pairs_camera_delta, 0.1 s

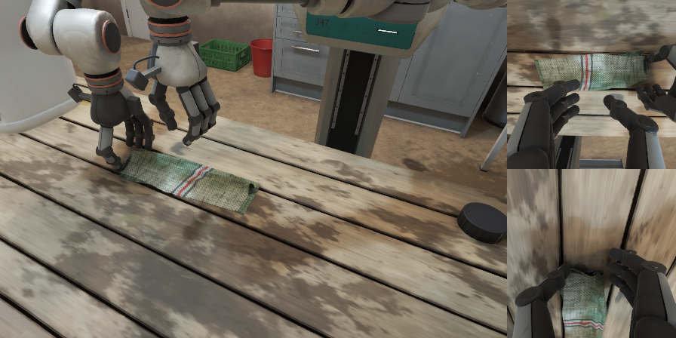R -260 -36 653, 0 75 66, 28 -64 72, 58, tips 0 -41 145, 23 35 146, 0 35 146, -23 35 147. L -123 -75 552, -2 78 62, -87 -32 38, 36, tips 0 28 145, 23 -26 147, 0 -26 147, -23 -26 146. Base. Camera 402, 2 -78 -62

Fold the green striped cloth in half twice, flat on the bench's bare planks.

R: position x=+0 y=+2 z=+1 rotation rx=+0.4 ry=+0.1 rz=-0.1 grip=+1 thumb thumb_x=+0 thumb_y=+0 thumb_z=+1 index index_x=+0 index_y=+0 index_z=+0 middle middle_x=+0 middle_y=+0 middle_z=+0 ring ring_x=+0 ring_y=+0 ring_z=+0 | L: position x=+0 y=+0 z=+0 grip=+1 thumb thumb_x=+0 thumb_y=+0 thumb_z=+0 index index_x=+0 index_y=+0 index_z=+0 middle middle_x=+0 middle_y=+0 middle_z=-1 ring ring_x=+0 ring_y=+0 ring_z=+0 | base forward=+0 left=+0 turn_left=+0.0
